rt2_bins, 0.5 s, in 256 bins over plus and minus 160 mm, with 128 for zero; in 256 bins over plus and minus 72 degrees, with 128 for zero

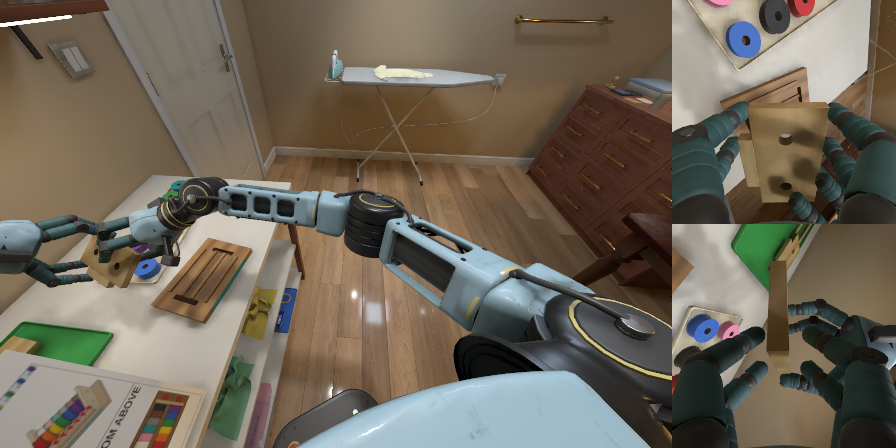R 544 248 998, 14 89 -44, -33 46 82, 31, tips 19 -24 131, 19 24 131, -19 24 131, -19 -24 131. L 576 309 988, 34 -46 -82, 49 -66 57, 63, tips 19 43 132, 19 -36 132, -19 -49 132, -19 44 132. Base. Camera 127 -31 1362, 61 -28 -74, -41 -91 0

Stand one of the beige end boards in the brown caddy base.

0 130 137 123 128 128 128 183 128 128 128 128 128 128 128 128 128 128 128 128 128 128 128 128 128 128 144 128 133 129 128 120 129 128 118 130 128 136 129 128 128 128
